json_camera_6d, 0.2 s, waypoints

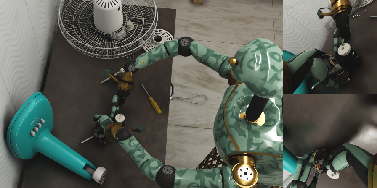R -109 86 1755, -31 87 -38, -5 38 92, 1, tips 14 31 103, 13 52 105, 5 37 57. L -133 128 1735, -15 39 91, 60 77 -23, 71, tips 3 1 103, 19 -84 106, 4 -81 105. Camera 1615, 3 -50 -86
{"right": {"position": [-0.109, 0.086, 1.755], "rotation": [-0.950, -0.305, 0.072, -0.054, 0.385, 0.921], "gripper": 0.001, "thumb": [0.014, 0.031, 0.103], "index": [0.013, 0.052, 0.105], "middle": [0.005, 0.037, 0.057]}, "left": {"position": [-0.133, 0.128, 1.735], "rotation": [0.785, -0.510, 0.352, 0.600, 0.767, -0.229], "gripper": 0.071, "thumb": [0.003, 0.001, 0.103], "index": [0.019, -0.084, 0.106], "middle": [0.004, -0.081, 0.105]}}

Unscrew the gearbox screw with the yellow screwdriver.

{"right": {"position": [-0.109, 0.086, 1.755], "rotation": [-0.948, -0.308, 0.076, -0.040, 0.356, 0.934], "gripper": 0.000, "thumb": [0.014, 0.031, 0.103], "index": [0.012, 0.054, 0.106], "middle": [0.005, 0.037, 0.057]}, "left": {"position": [-0.133, 0.129, 1.739], "rotation": [0.789, -0.510, 0.344, 0.598, 0.767, -0.233], "gripper": 0.056, "thumb": [0.015, -0.047, 0.094], "index": [0.017, -0.054, 0.107], "middle": [0.003, -0.064, 0.104]}}
